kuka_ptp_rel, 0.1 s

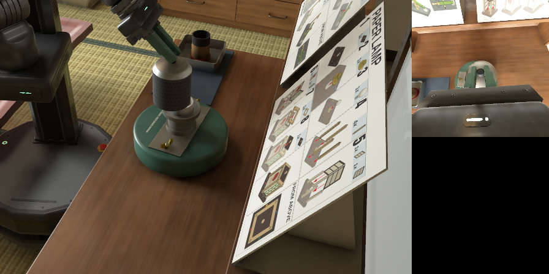R joints -54 28 71 24 43 144, 439 519 299, 15 67 -72, 98 -21 1, 17. Torso joints 364. Camera 1293 582 849, -74 2 -68, -2 100 5

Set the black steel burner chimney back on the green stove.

PTP_REL {A1 -0.84, A2 0.16, A3 0.59, A4 0.79, A5 -0.69, A6 -0.78}
GRIP(8.5)
